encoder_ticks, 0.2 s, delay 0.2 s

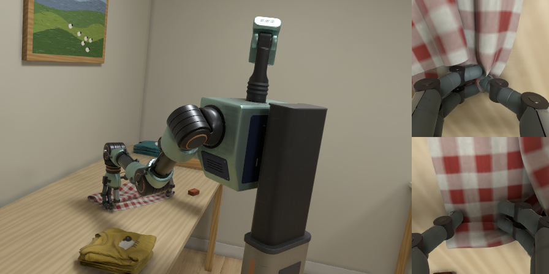R joints 54 -10 32 -6 -87 -1, 657 -136 19, 0 0 -100, 99 16 0, 41, tips 0 -30 146, 12 29 147, -12 29 147. L joints 39 -9 60 -7 -99 9, 609 160 15, 0 0 -100, -100 -7 0, 0, tips 0 7 143, 12 -6 144, -12 -7 144. Torso joints 711. Base. Camera -729 905 646, 72 -66 -19, -65 -75 12
2668,1937,2413,1982,1060,2039,41,0,-30,146,12,29,147,-12,29,147,2487,1947,2729,1965,926,2145,0,0,7,143,12,-6,144,-12,-7,144,711,0,0,2048

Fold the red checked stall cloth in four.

2679,1964,2396,1998,1067,2017,42,0,-30,146,12,28,147,-12,29,147,2487,1947,2723,1966,929,2146,0,0,-12,132,12,7,138,-12,7,138,711,0,0,2048
